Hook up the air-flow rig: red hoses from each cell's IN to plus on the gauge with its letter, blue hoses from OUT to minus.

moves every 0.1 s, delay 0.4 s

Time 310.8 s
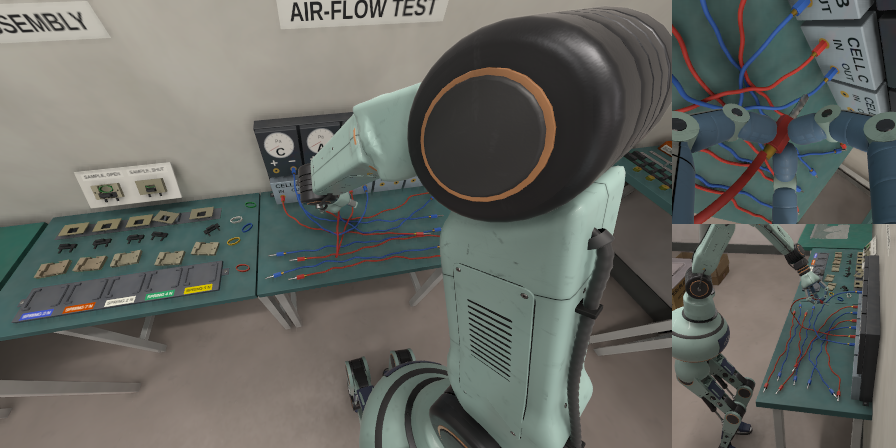C554 R499628373517580558577453543011t500486632i511506632m488508632e528517288 E490554

R448498514503494503500m507492493
R452499522504496504500t500507495i498499499m508491492
R458500529505498505500t500508495i497498499
R472503534505501505500i496498498m509490491
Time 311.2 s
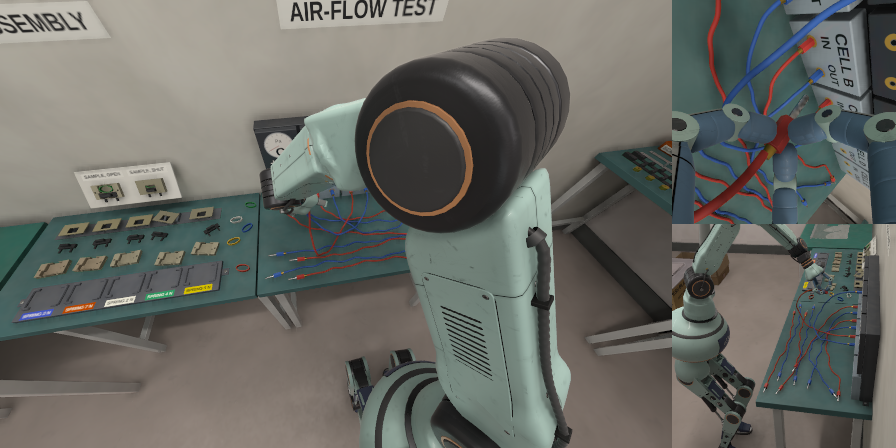C554 R476627372508579561569452554011t500486632i510506632m488508632e519521289 E490554

R483506535504502504500
R491506531504502503500i497498499
R496505523503502503500
R499503513
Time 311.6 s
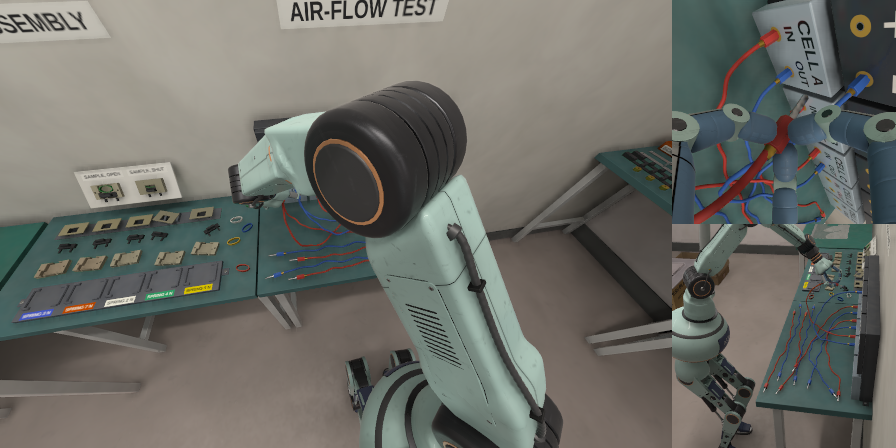C554 R455626381500576565568452555011t500486632i510506632m488508632e509530294 E490554

Rt500506496i500500501m506492494
R501500501501500500500
hold
Ri500499500
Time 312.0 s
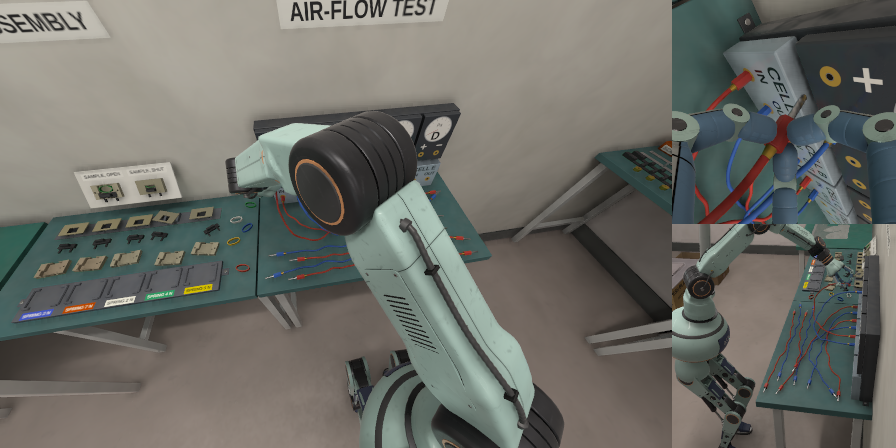C554 R449629394499573569572453551011t500486632i510506632m488508632e504538300 E490554

hold
hold
R498501504504502500500
R497502507509504501500
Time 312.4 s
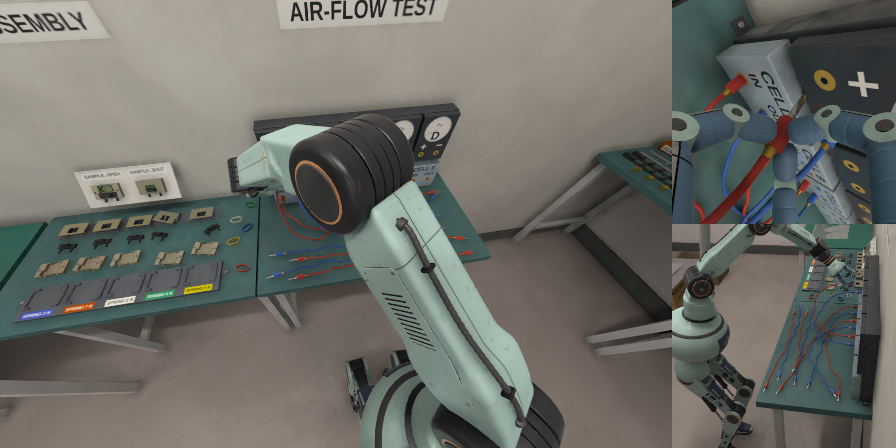C554 R449629395499572570572452550011t500486632i510506632m488508632e504539301 E490554

R497503509511504502500
R498502509511503502500
R498501507507501502500
R498499505503500501500
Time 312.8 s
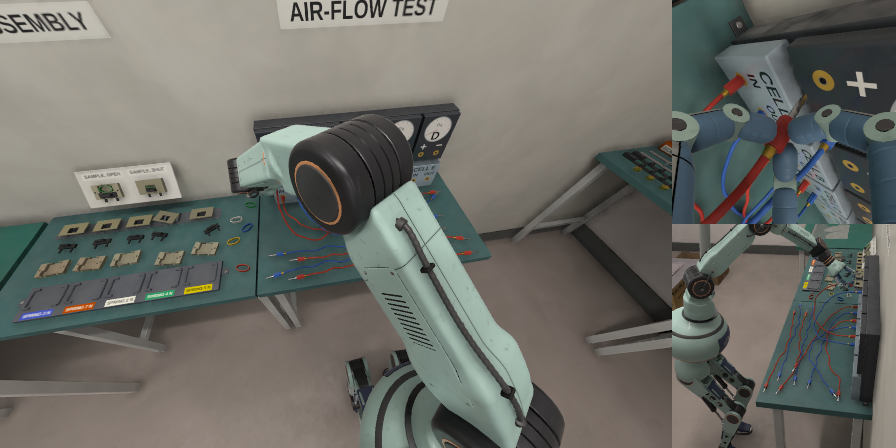C554 R449629396500570571573451548011t500486632i511506632m488508632e503540301 E490554

R499499505
R499500506501500500500
R500501505507499499500
R500500504515497499500
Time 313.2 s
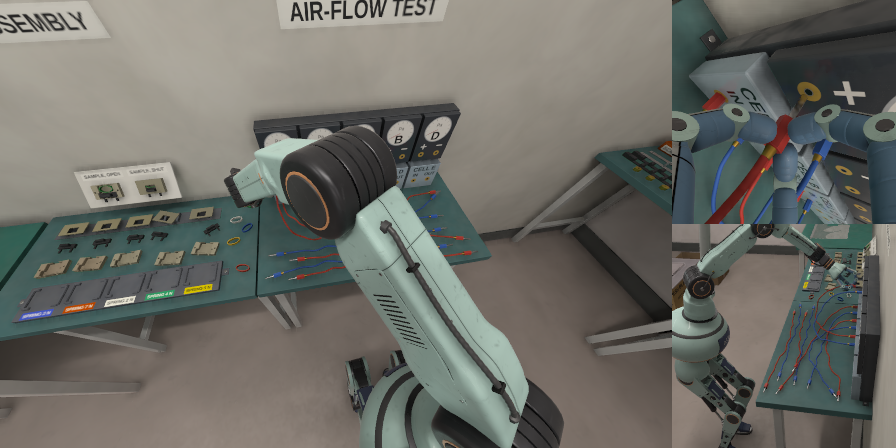C554 R448630399501560580576447538011t500486632i511506632m488508632e501543302 E490554

R499500503518495501500i497499498
R498499503516494503500t500504498i497499497m504495497
R499500503510496503500t500503498i498500498m503496497
R499500504504498501500t500504498m505495497
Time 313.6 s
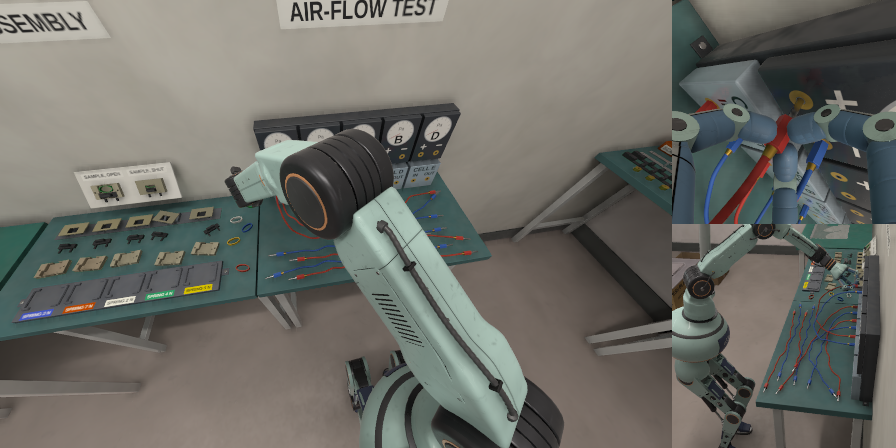C554 R448630402501556583576445536011t500486632i511505632m488508632e500545302 E490554

R499500505i499499499m506494496
R499499506t500505497i498499498m507493495
R499499508i497498498m508493494
R499500508t500506497m509492494
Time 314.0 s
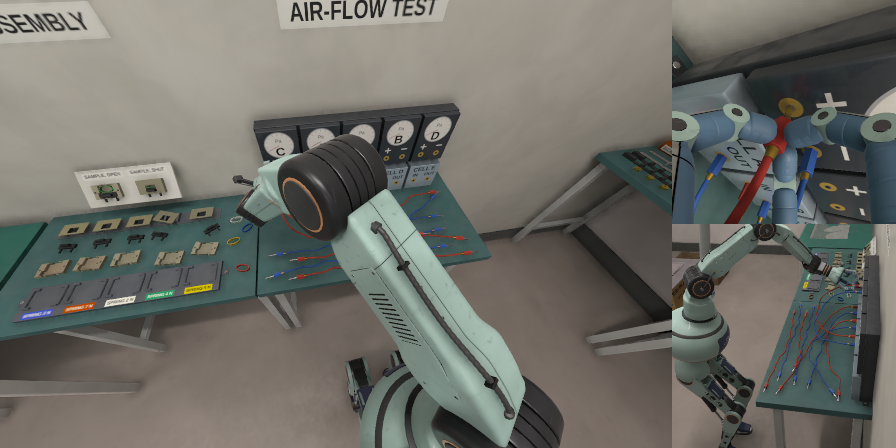C554 R448629403495538592575440529010t500486632i508504630m487508632e499547303 E490554

Rt500507496i496498498m509492493
hold
Ri497498498
hold
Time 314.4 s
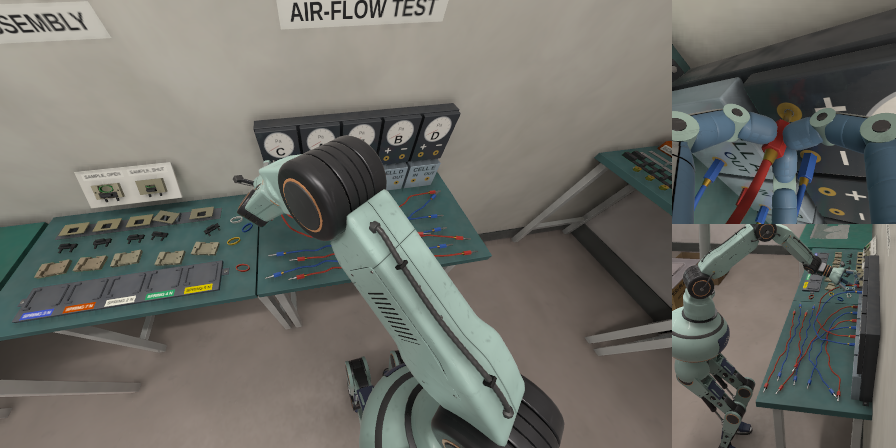C554 R447629404494537593575440529009t500486631i507504629m487508632e499548304 E490554

Rt500508496i495497497m512491491
R500499504t500512493i490495493m516488486
R499499505t500512492i490494492m517488485
R499500506
R499500507
R499499508
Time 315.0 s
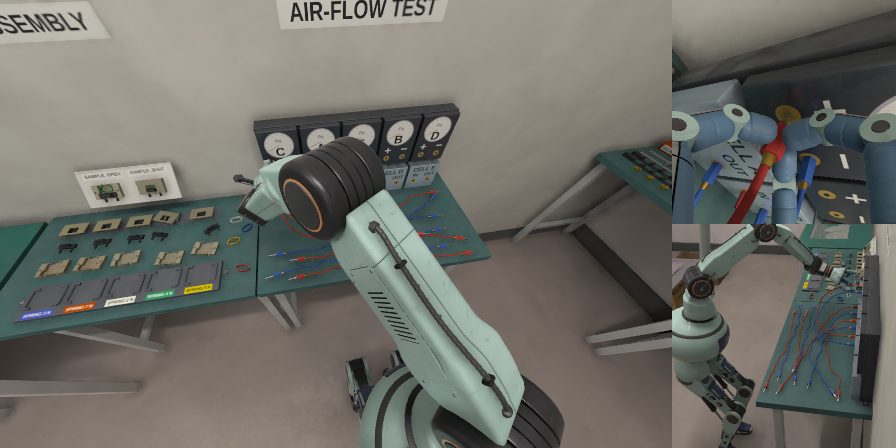C554 R447629405494537593575440529009t500486631i507504629m487508632e499548304 E490554

R499499508
hold
hold
hold
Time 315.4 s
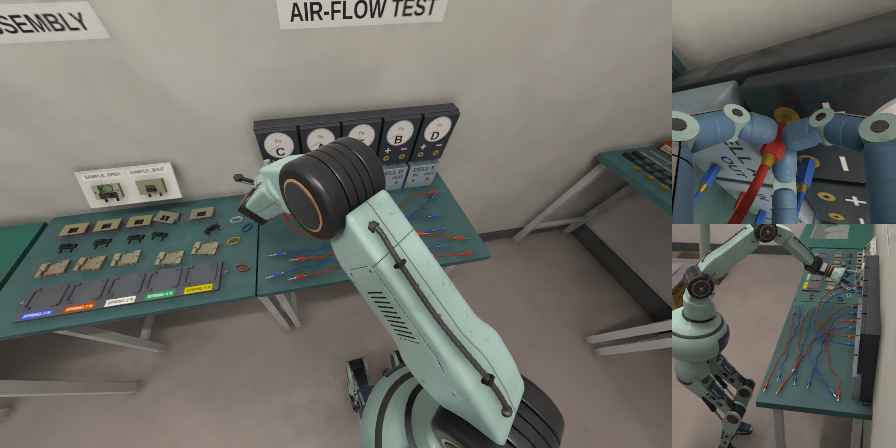C554 R447629406494537593575440529009t500486631i507503629m487508632e499548305 E490554

Ri490497494
R500501501
hold
hold
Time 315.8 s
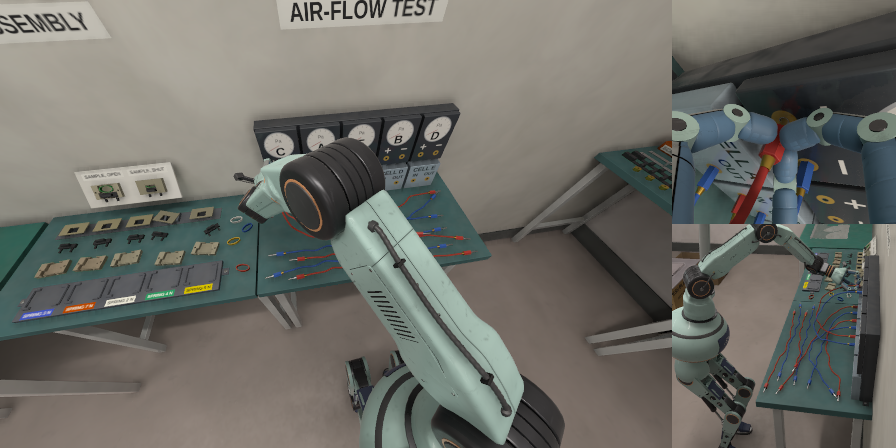C554 R447629407494537593575440529008t500486631i506502628m487508631e499549305 E490554

hold
R500500500
R500500500500500500500
hold
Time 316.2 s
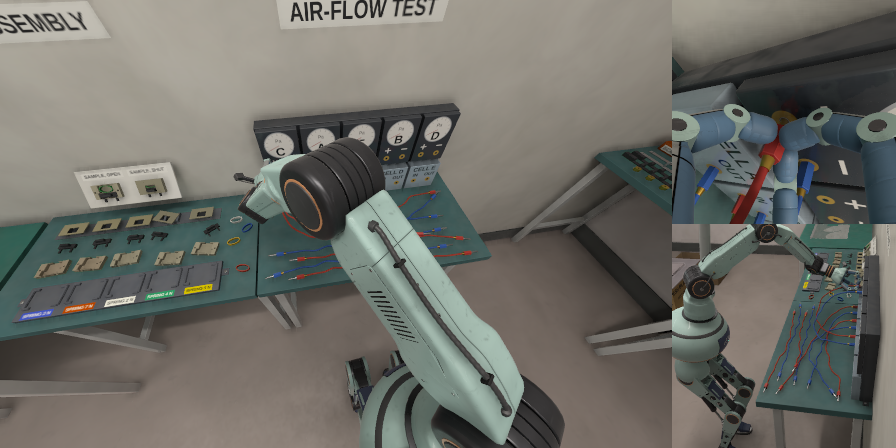C554 R447629407494537593575440529008t500486632i506502628m487509632e499549305 E490554

Ri490498494m516486485
Ri491498495m516488486
R500500502t500506496i495499497m508493494
R499500504t500499500i500499500m501500500
Rt500497500i502501500m498501500
R500501502502499501500t500495500i504502500m496502500
R501503497502498501500i505503501
R503502491502498500500
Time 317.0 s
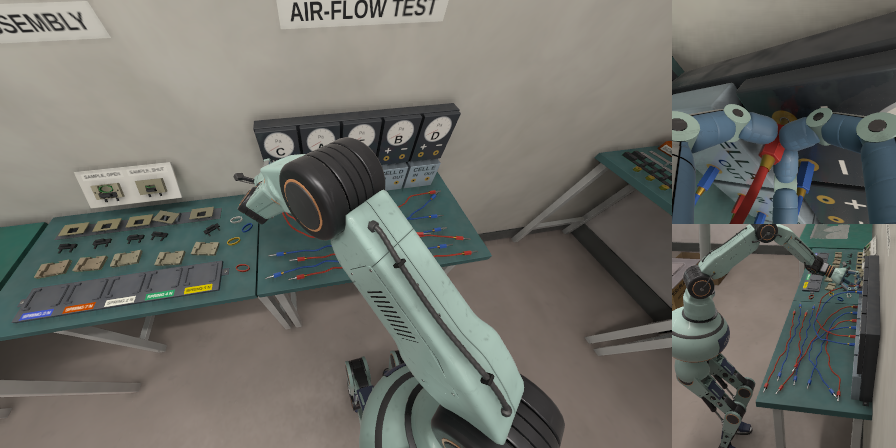C554 R447629407494537593575440529008t500486632i506502628m487509632e499549305 E490554

R503500487501498500500i505503502
R504501484500497500500t500500501i505504503m499499501
R503501487i505504503m499499501
R502501494t500500501i504504503
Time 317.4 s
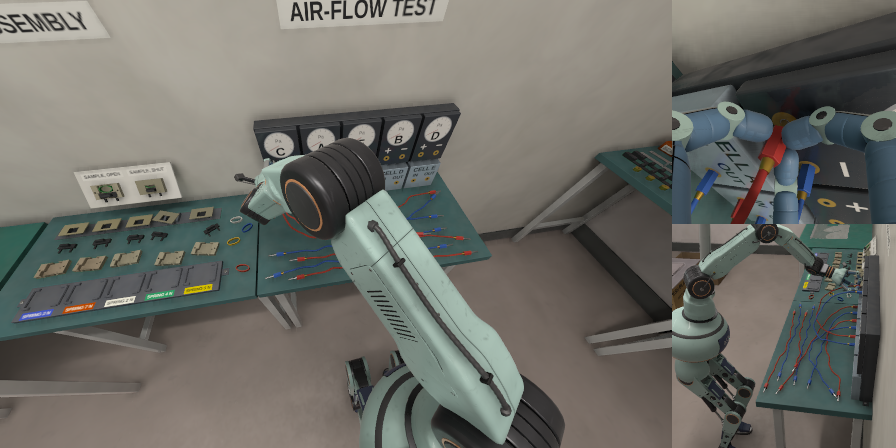C554 R447630406493535593575440529015t500482632i509503628m485510632e499549305 E490554

hold
Rt500502500i500501501m501499500
Rt500506500i496498501m504498500
hold
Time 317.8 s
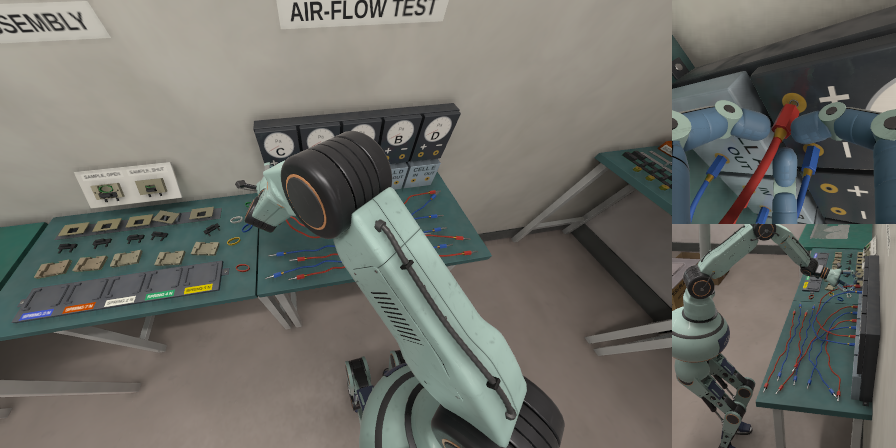C554 R449630401490535593574440531020t500481632i514507631m483510632e500546303 E490554

Rt500505500i496498500m504498500
Rt500504500i495497500m504497500
Rt500504500i495497500m504497500
Rt500504500m504497500
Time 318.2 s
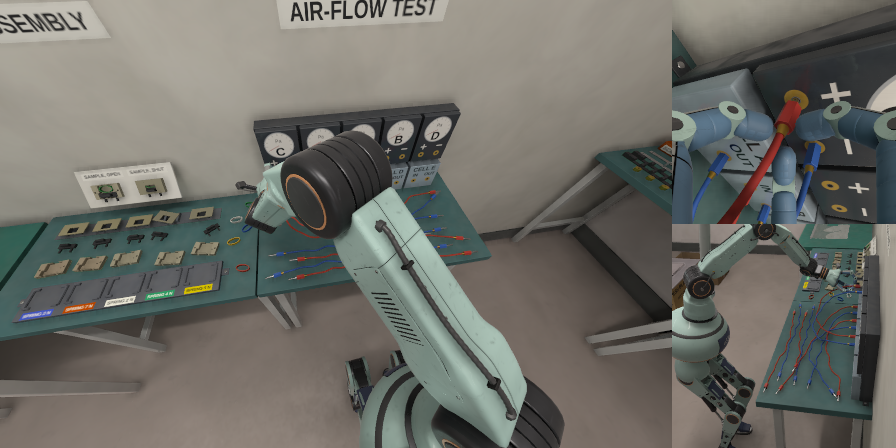C554 R449630400490535593574440530017t500484633i515508633m485509633e500545303 E490554

Rt500505500i495497500m505498500
Rt500505500i495497500m505497500
Rt500500499i499500499m505497499
Rt500505496i493496495m507496495
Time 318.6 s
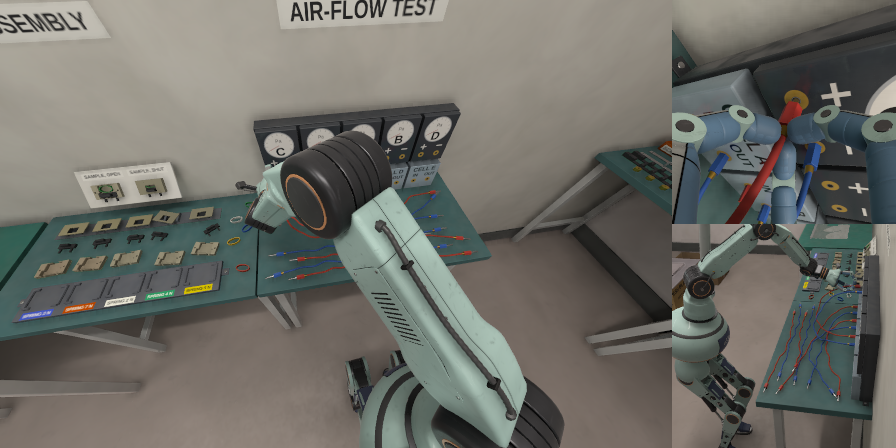C554 R449630400490535593574440530007t500489633i509505633m489506633e500545303 E490554

Rt500506496m507496494
Ri493496495
hold
hold
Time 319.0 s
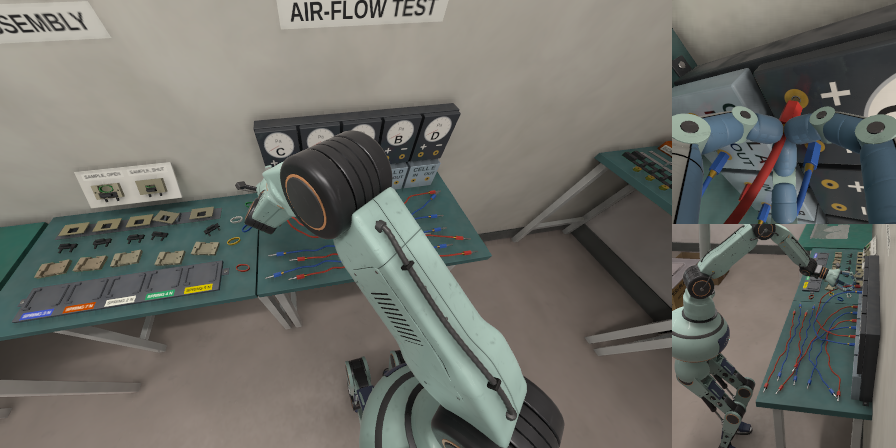C554 R449630400490535593574440530004t500490634i508505634m490505634e500545303 E490554

R499500503
R499500506
R499501509m507496496
R499501512
R498501515
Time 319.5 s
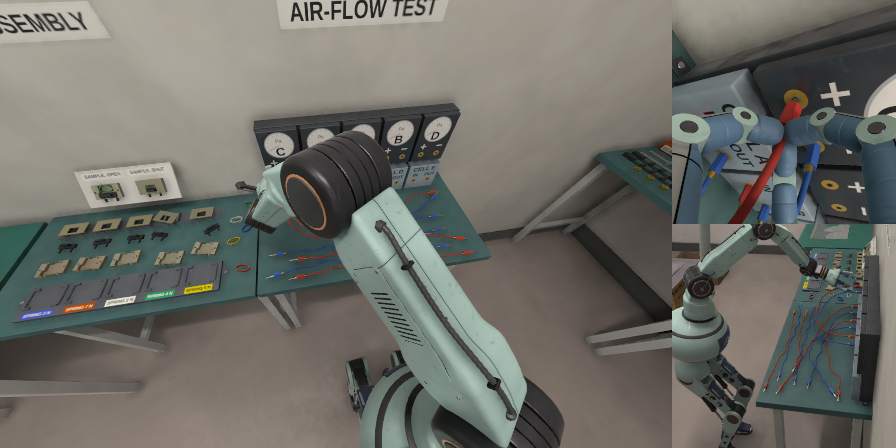C554 R449630400490535593574440530003t500491633i507505634m491506633e500545303 E490554

R498501517
R498501517t500506497i493496496m508495495
R498501516t500507496i492495496m509495495
R498501517
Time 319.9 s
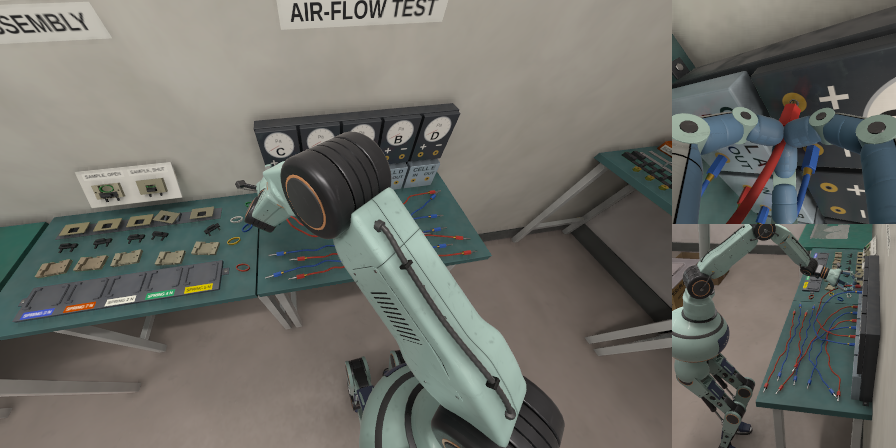C554 R448630402490535593574440530003t500491633i507504632m490506633e500546304 E490554

Rt500508496i492495496m512495494
hold
Rt500510496i491495496m513494494
R498501515501500500500i490494495m514494493
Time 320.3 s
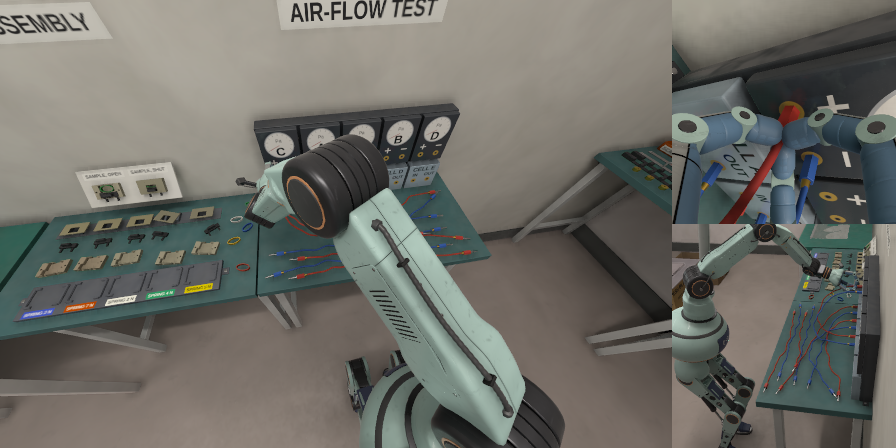C554 R448630405490535593574440531003t500490632i506504630m489505632e500548306 E490554

R499501513t500511495m515493493
R499501510i489493494m515493492
R500501506t500512494i488493493m516493491
R501501503m516492490
R501501500t500510494i490494494m514494492
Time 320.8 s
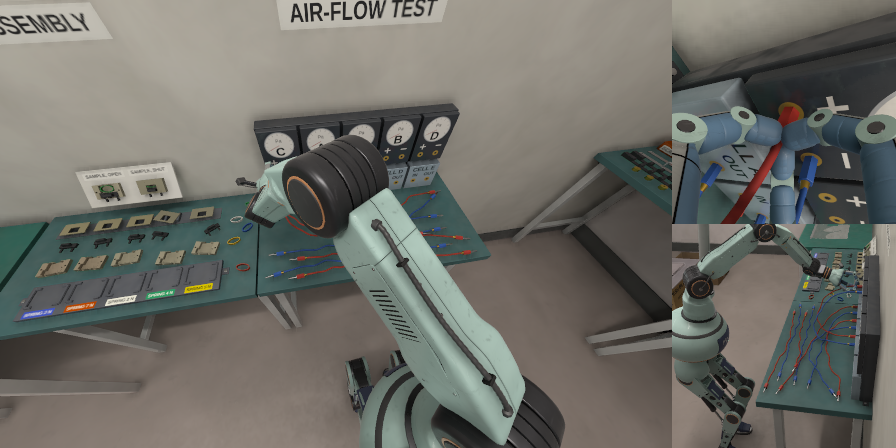C554 R448630405489534593573439531003t500490632i506504630m489505632e500548306 E490554

R502501497t500509495i491495495m512494493
R502501496t500508495i492496495m511495494
R502502496i493496495m510496494
Rt500505495i496498496m508497494
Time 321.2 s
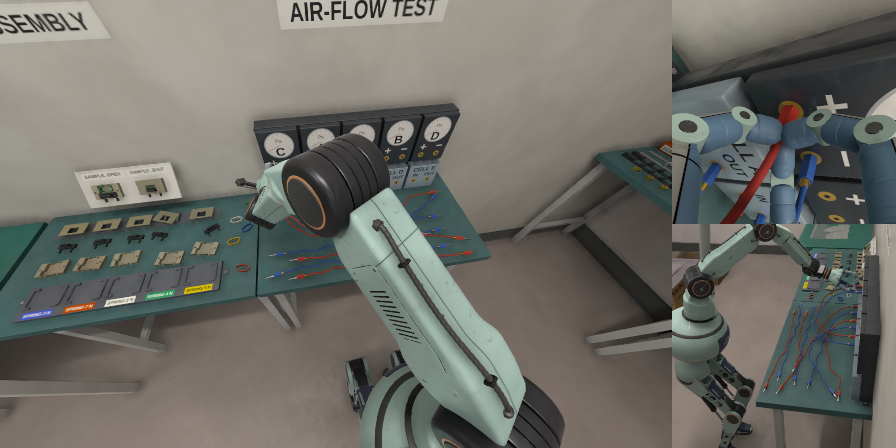C554 R448630404490534593573439530003t500490634i506503632m489505633e500547305 E490554

Rt500498497i503502499m501501497
Rt500490498i511506500m494505498
Rt500488500i513508501m492506499
Rt500489499m491505499
